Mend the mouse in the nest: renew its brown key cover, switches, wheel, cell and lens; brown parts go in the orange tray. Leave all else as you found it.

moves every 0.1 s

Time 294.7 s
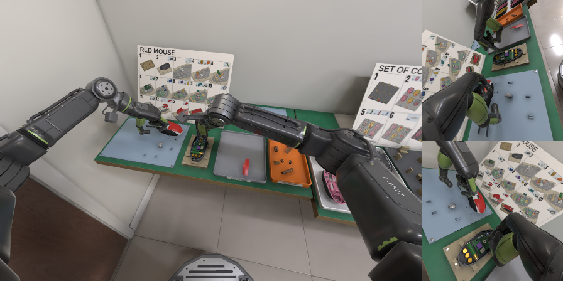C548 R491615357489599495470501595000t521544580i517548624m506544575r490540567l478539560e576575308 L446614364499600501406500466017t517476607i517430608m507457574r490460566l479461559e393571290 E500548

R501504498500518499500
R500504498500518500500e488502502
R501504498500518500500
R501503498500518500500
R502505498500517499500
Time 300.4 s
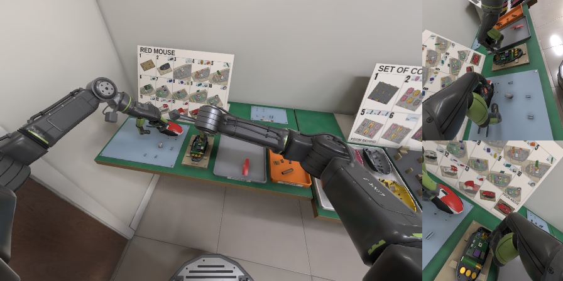C548 R495622361490599502519500598000t521544580i517548625m506544574r490540566l478539560e568579308 L446614364500600500406500466017t517476607i517430608m507457574r490460566l479461559e393571290 E500548

R500506498500500500500
R500505498
R500507497
R500509497 L501499499
R499511496
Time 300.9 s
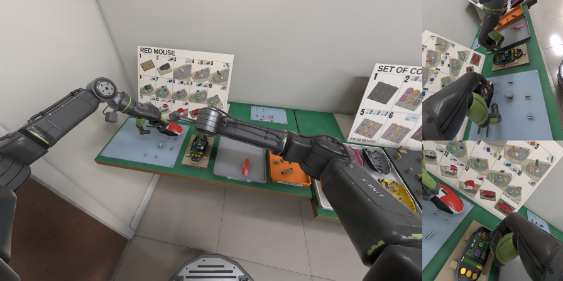C548 R495622361489599503519499598000t521544580i518547624m506544574r490540566l478539560e568580308 L446614364500600501406500466017t517476607i517430608m507457574r490460566l479461559e393571291 E500548

R499513496
Ri499501500
hold
hold
Ri499502501
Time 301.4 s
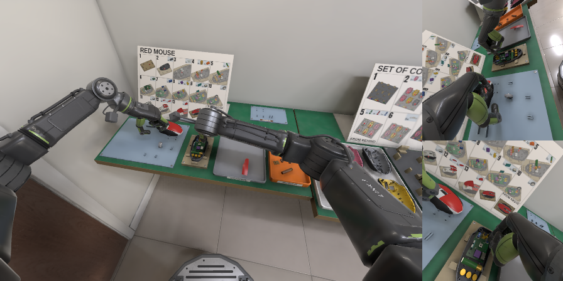C548 R495622362489599504519498598000t521544580i517547624m506544574r490540566l478539560e567580308 L445614364499600500406500466017t517476607i517430608m507457574r490460566l479461559e393571291 E500548

Ri499503501
hold
R499512495i499502501
R499508496
R500503497
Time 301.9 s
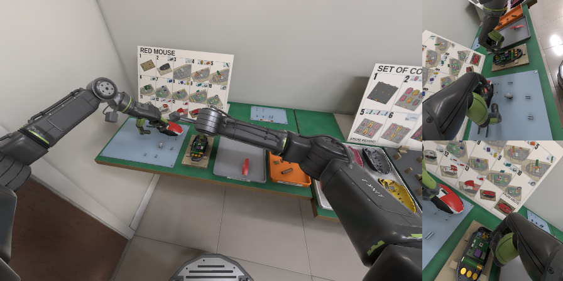C548 R495622361489599503519499598000t521544580i517547624m506544574r490540566l478539560e567580308 L446614364499600500406500466017t517476607i517430608m507457574r490460566l479461559e393571291 E500548

R501497498e501495502
R501491499
R500486499
R499485499i500501500
R494490500
